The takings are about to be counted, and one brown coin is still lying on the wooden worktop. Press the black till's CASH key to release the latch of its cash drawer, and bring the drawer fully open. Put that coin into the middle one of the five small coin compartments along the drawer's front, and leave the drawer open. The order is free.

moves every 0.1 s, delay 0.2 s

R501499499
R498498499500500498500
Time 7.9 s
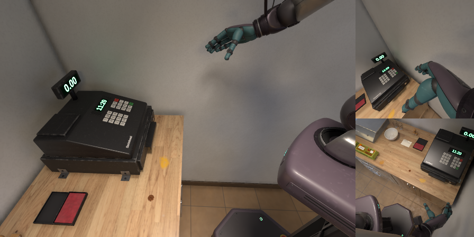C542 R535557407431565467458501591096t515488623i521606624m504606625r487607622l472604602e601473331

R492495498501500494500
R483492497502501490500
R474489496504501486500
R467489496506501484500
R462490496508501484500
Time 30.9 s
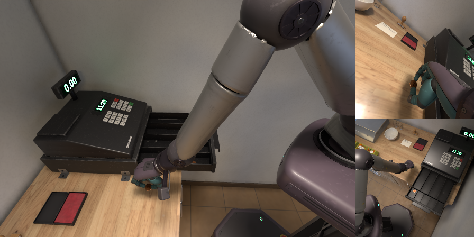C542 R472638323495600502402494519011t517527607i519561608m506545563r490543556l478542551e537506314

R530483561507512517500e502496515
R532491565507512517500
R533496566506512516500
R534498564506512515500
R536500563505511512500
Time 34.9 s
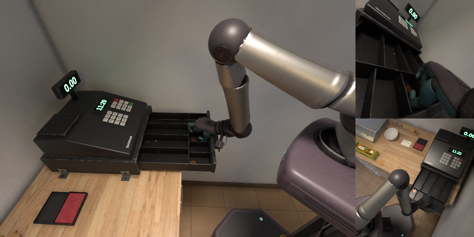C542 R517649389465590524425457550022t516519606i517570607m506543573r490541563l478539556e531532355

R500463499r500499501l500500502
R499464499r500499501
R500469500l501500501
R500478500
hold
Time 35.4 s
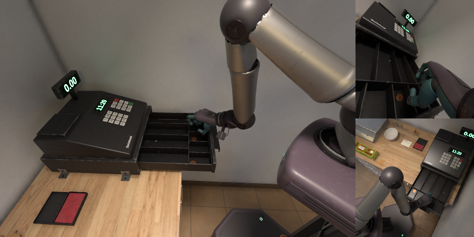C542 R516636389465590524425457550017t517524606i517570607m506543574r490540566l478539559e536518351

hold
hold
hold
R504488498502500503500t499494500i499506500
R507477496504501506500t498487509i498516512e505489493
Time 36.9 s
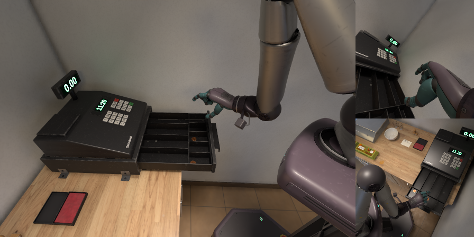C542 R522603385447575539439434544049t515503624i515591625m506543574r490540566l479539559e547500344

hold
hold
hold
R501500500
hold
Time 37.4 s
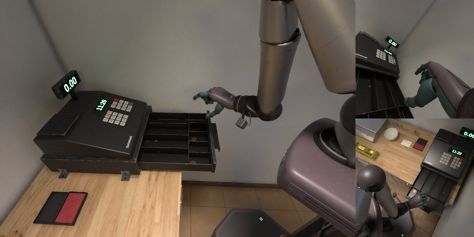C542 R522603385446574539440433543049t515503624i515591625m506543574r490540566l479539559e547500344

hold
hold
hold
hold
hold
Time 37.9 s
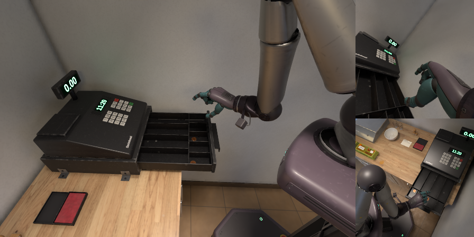C542 R522603385446574539440433543049t515503624i515591625m506543574r490540566l479539559e547500344

done
